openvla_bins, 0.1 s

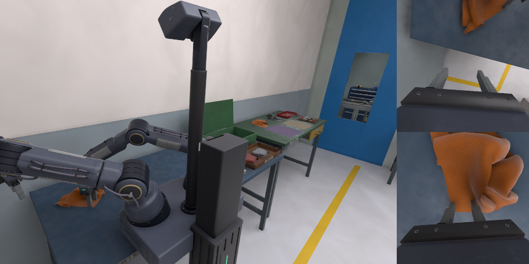R -534 349 1055, -6 94 33, 2 -33 94, 37. L -763 256 888, 2 90 44, 82 24 -53, 70. Base. Camera 1523, 6 -94 -33

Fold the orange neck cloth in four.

128 128 128 128 128 128 86 128 128 128 128 128 128 161 128 128 128
